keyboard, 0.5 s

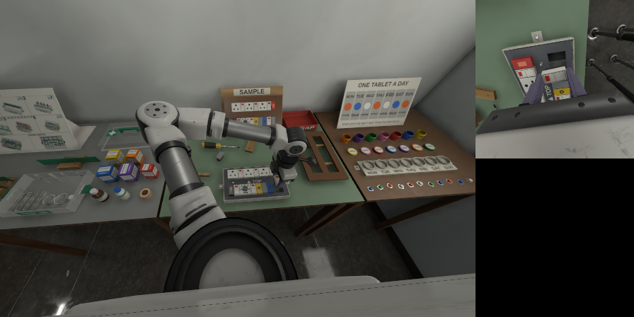R 162 558 322, -1 100 0, 16 0 -99, 44. Base. Head -4 53. Camera 645, 0 79 61, 100 0 0

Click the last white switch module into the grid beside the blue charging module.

> a1 f8 s7 e3 x10
